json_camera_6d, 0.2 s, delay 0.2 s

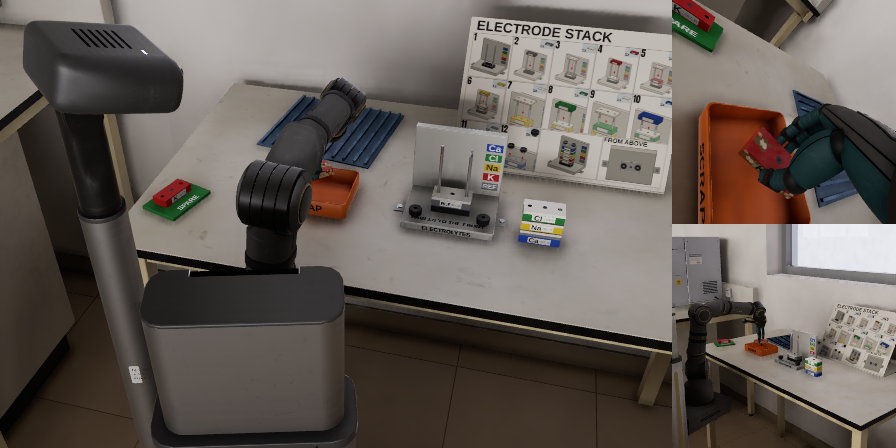R -48 -106 1417, 1 80 60, -48 -53 70, 29, tips 14 17 104, 18 59 105, 3 59 105. Base. Camera 843, -1 -80 -61
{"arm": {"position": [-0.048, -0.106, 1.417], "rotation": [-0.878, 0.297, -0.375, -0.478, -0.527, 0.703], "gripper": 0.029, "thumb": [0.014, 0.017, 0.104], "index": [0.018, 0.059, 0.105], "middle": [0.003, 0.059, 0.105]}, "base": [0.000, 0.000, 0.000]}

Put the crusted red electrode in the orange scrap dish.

{"arm": {"position": [-0.048, -0.080, 1.438], "rotation": [-0.879, 0.296, -0.375, -0.477, -0.528, 0.702], "gripper": 0.014, "thumb": [0.015, 0.035, 0.100], "index": [0.018, 0.047, 0.102], "middle": [0.003, 0.054, 0.103]}, "base": [0.000, 0.000, 0.000]}
